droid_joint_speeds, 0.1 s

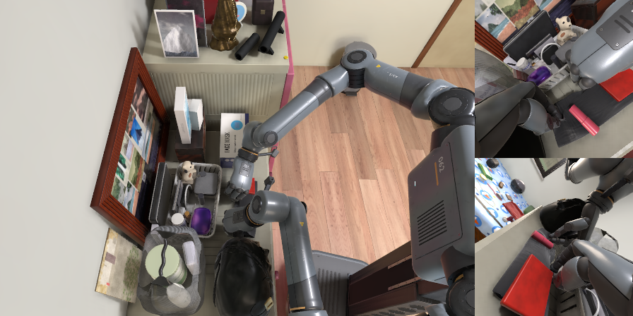R joints 56 55 -70 97 118 -30 -82, 588 -41 1122, 37 31 -88, -16 95 26, 0, tips 14 45 123, 24 50 124, 6 45 64, -14 43 56. L joints 47 41 -64 111 36 -87 83, 537 52 1137, -21 -4 -98, -96 -16 21, 0, tips 16 -41 124, 24 -50 125, 6 -49 125, -13 -47 121. Torso joints 924. Camera 494 361 2058, 10 -50 -86, -97 -22 2

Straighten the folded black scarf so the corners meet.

[0.00, 0.00, 0.00, 0.00, 0.00, 0.00, 0.00, 1.00, 0.000, 0.000, 0.000, 0.000, 0.000, 0.000, 0.000, 0.000, 0.000, 0.000, 0.000, 0.000, 0.01, 0.02, 0.03, -0.05, 0.03, 0.04, -0.06, 1.00, 0.000, 0.000, 0.000, 0.000, 0.000, 0.000, 0.000, 0.000, 0.000, 0.000, 0.000, 0.000, 0.000]
